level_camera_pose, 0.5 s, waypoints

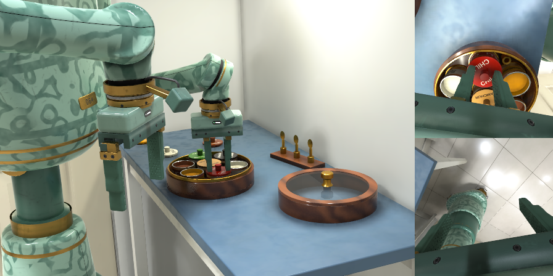R -115 326 859, 0 100 0, -36 0 -93, 110. L -1 485 1380, 0 100 1, -100 0 -5, 29. Base. Camera 550, -2 29 96, 100 5 0
R471582465500600500464500407110 L500621595500600501400500495029 B500500500

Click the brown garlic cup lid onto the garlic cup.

R471581465 L499613613500600500401500483029
